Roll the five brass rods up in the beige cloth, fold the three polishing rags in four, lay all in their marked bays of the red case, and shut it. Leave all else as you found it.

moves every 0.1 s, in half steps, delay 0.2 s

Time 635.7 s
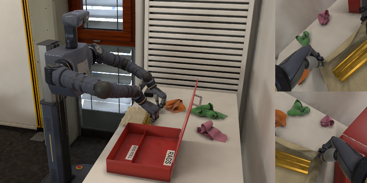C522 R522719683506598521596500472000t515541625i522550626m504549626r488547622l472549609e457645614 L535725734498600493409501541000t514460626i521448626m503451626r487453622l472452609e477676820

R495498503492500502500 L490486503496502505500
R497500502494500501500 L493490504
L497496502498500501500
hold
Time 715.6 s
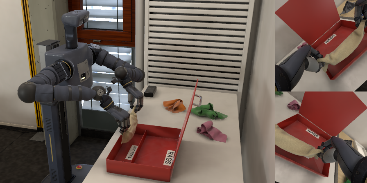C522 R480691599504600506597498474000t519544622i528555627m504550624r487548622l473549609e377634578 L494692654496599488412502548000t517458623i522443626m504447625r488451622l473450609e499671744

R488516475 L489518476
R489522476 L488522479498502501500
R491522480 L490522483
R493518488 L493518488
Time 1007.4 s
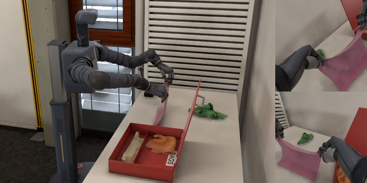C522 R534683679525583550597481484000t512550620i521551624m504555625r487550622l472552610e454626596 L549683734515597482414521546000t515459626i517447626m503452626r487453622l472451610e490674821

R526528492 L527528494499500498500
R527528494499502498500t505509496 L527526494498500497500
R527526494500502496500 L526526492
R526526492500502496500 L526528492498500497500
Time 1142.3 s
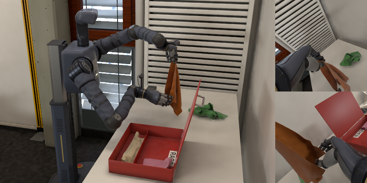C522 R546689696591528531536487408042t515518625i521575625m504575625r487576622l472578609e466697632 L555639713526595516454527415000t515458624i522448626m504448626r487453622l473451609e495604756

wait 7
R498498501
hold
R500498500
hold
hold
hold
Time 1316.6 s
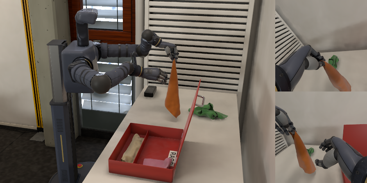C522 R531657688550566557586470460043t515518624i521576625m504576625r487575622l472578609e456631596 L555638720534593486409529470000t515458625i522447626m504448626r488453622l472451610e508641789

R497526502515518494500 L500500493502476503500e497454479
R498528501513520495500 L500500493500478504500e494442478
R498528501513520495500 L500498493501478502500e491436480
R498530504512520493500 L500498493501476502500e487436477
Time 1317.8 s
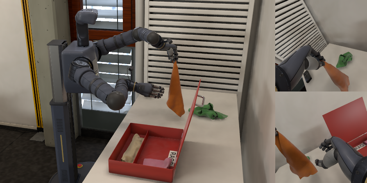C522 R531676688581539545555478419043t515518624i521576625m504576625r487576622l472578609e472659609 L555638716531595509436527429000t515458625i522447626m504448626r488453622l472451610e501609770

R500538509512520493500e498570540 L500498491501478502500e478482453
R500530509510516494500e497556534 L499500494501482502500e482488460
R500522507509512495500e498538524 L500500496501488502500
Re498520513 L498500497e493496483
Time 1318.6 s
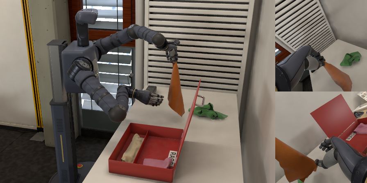C522 R531686690591527531536486408043t515518624i521576625m504576625r487576622l472578609e473680621 L555638713526595517454527416000t515458625i522447626m504448626r488453622l472451610e495603755

hold
hold
hold
hold
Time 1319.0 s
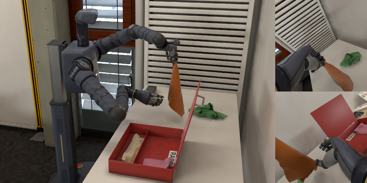C522 R531686690591528531536486408043t515518624i521576625m504576625r487576622l472578609e472680621 L555638713526595517454527416000t515458625i522447626m504448626r488453622l472451610e495603755

hold
hold
hold
hold
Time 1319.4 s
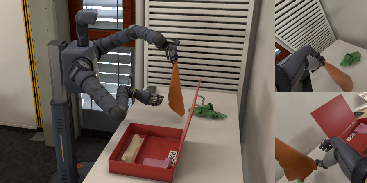C522 R531686690591528531536486408043t515518624i521576625m504576625r487576622l472578609e472680621 L555638713526595517454527416000t515458625i522447626m504448626r488453622l472451610e495603755

hold
hold
hold
hold
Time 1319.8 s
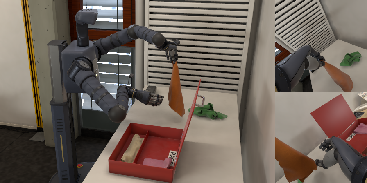C522 R531686690591528531536486408043t515518624i521576625m504576625r487576622l472578609e472680621 L555638713526595517454527416000t515458625i522447626m504448626r488453622l472451610e495603755

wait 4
Re495506499 L499498503500506500500
R500500500500498500500 L498500504500514500500e509498527
R499500498500496500500e485510490 L497500506500522500500
R501500497500494500500e481512488 L497500506500528500500e513498550
R500500496500494500500e481508488 L497496506500530500500
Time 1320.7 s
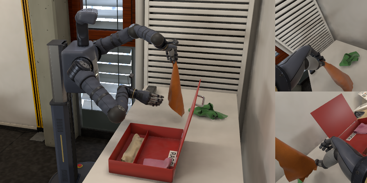C522 R531686690591528532537486408043t515518624i521576625m504576625r487576622l472578609e472681620 L554638713527595515448527419000t515458625i522447626m504448626r488453622l472451610e496602758

R500500496500496500500e482506489 L497498506500532500500e501484550
R500500496500496500500e483506491 L497500506500532500500
R499500498500494500500e482506489 L497500506498530501500
R499500498500494500500e482506489 L497500506498530501500
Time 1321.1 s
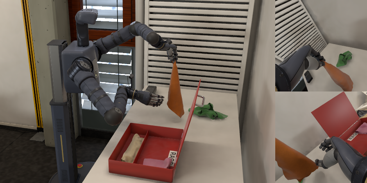C522 R532687689589528536540487409043t515518624i521576625m504576625r487576622l472578609e468683618 L554638714530595508430528434000t515458625i522447626m504448626r488453622l472451610e497601769

R500500496500496500500e483506491 L499498505500530500500
R500500496500496500500e483506491 L499498505500530500500
R501500497500494500500e483506491 L497500506500530500500
R501500497500494500500e483504491 L497500506500532500500
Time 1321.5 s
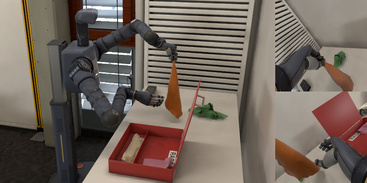C522 R531687689588528539544486411043t515518624i521576625m504576625r487576622l472578609e464684616 L554638715530595501417527452000t515458625i522447626m504448626r488453622l472451610e497599780

R501500497500494500500e483504491 L499500505500532500500e504516551
R501500497e483506491 L499500505500530500500
R501500497500496500500e486504492 L499500505498530501500
R501502497500494500500e488500491 L497498506498530501500
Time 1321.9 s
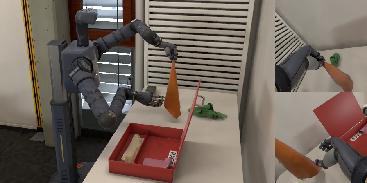C522 R532687688586528543548487413043t515518624i521576625m504576625r487576622l472578609e460685614 L553638716530595494408527473000t515458625i522447626m504448626r488453622l472451610e498601790

R501500497500494500500e491496489 L497498506500530500500
R501500497500496500500e494492490 L499500505500532500500
R502500499502496499500 L499500505500532500500
R502500499500494500500 L499500505500530500500
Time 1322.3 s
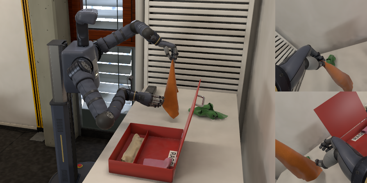C522 R532687688584528546551487415043t515518624i521576625m504576625r487576622l472578609e458685612 L552638717527595487404527495000t515458625i522447626m504449626r488453622l472451610e497604800

R501500497500494500500 L499500505499530498500
R501500497500494500500 L499500505497530499500
R502500499500494500500e487502494 L499500505498530501500
R502500499e485508495 L498498504500532500500
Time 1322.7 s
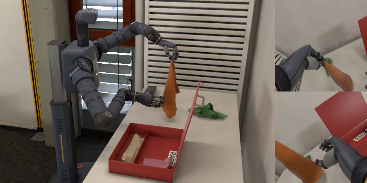C522 R532687687582528550554487417043t515518624i521576625m504576625r487576622l472578609e456684609 L552638718524595481406527518000t515458625i522448626m504449626r488453622l472451610e497608809

R501502497500496500500e485506495 L499500503500532500500
R501500497500494500500 L500500504501530502500
R502500499500494500500 L499500503503530501500
R502500499500496500500 L498500504503530501500
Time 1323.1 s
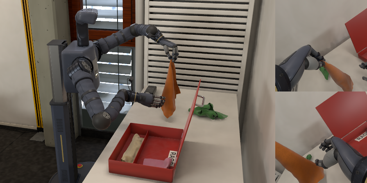C522 R532687687580528553558487419043t515518624i521576625m504576625r487576622l472578609e453684608 L551638718518595476412527540000t515458625i522448626m504449626r488453622l472451610e496612815

R502502499500496500500 L498498504503530501500
R502502499500494500500 L499500503503532501500
L499500503502530499500e502512503
R502500499500498500500 L499500503502518499500
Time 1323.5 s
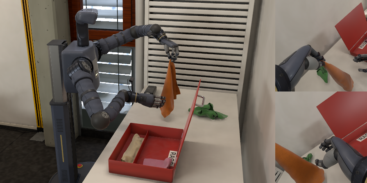C522 R533687687578528556561487422043t515518624i521576625m504576625r487576622l472578609e452683607 L551638719512596475424525560000t515458625i522448626m504449626r488453622l472451610e496616818

hold
hold
hold
hold
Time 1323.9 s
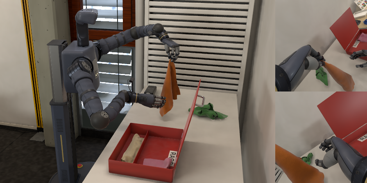C522 R533688687577528557562487423043t515518624i521576625m504576625r487576622l472578609e452682606 L551638719509596474431525568000t515458625i522448626m504449626r488453622l472451610e496618819

hold
hold
hold
hold
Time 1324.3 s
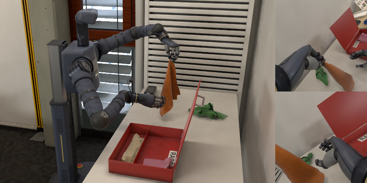C522 R533688687577528557562487423043t515518624i521576625m504576625r487576622l472578609e452682606 L551638719509596474431525568000t515458625i522448626m504449626r488453622l472451610e496618819

R500500500500498500500 L498500501503512501500
R500500500500496500500 L498500501503526501500
R502500499500494500500 L499500503503532501500
R503502498500494500500 L500500504503532501500
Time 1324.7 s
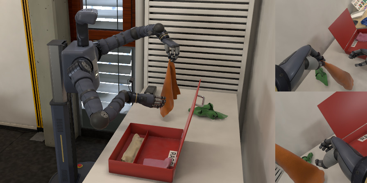C522 R533688687577528558563487423043t515518624i521576625m504576625r487576622l472578609e452682605 L550638719508597475436524573000t515458625i522448626m504449626r488453622l472451610e496619818

R503502498500496500500 L499500503503530501500
R503500501500496500500e491502496 L498500501503530501500
R502500499500494500500e486506499 L498500501503530501500
R502502499500494500500e486504496 L498500501503530501500
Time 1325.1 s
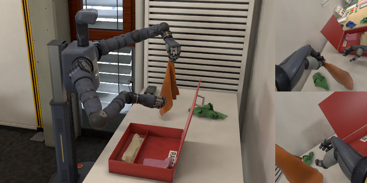C522 R534688687574528561566487426043t515518624i521576625m504576625r487576622l472578609e450680604 L550638720501597476455522586000t515458625i522448626m504449626r488453622l472451610e499623816

R502502499500494500500 L498500501504530500500
R503500501 L498498501504530500500
R503500501500496500500 L497500502503532501500
R503500501500494500500 L498500501503532501500
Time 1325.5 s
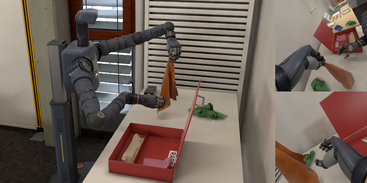C522 R534688687572528564569487429043t515518624i521576625m504576625r487576622l472578609e448681603 L550638720496598479476519595000t515458625i522448626m504449626r488453622l472451610e501626811

R503502501500494500500 L498500501504530500500
R503502501502496499500e492504498 L497500499504530500500
R502502499500496500500e488508500 L498500501504530502500
R503500501500494500500e490506499 L498500501504530502500
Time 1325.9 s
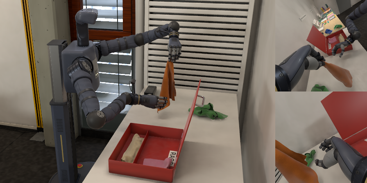C522 R535688687569528567571487431043t515518624i521576625m504576625r487576622l472578609e448680602 L549638721491598483499517599000t515458625i523448626m504449626r488453622l472451610e504627804

R504502500500494500500 L496498500503530501500
R504500500499496498500 L496498500504530500500
R503500501499496498500 L498500501503524501500
Re493504500 L499500498503516501500
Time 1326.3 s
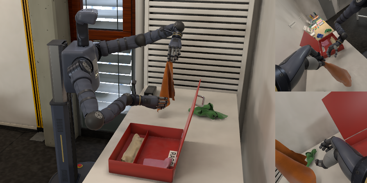C522 R535689687567528569574487434043t515518624i521576625m504576625r487576622l472578609e446681602 L548638721487598488522515596000t515458625i523448626m504449626r488453622l472451610e506626794

L498500501502510499500
hold
hold
hold
